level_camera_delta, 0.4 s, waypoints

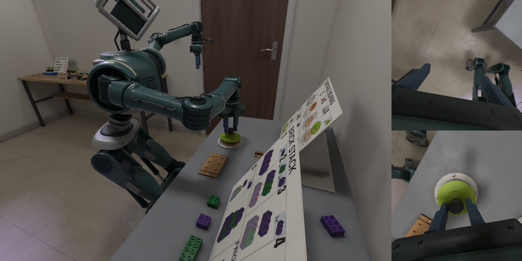R 134 424 816, 0 100 0, 89 0 46, 38. L 4 215 1311, 0 100 0, -7 0 -100, 110. Base. Camera 490, -3 46 89, 100 6 0

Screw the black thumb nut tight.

R500500500500400500500 B500500500
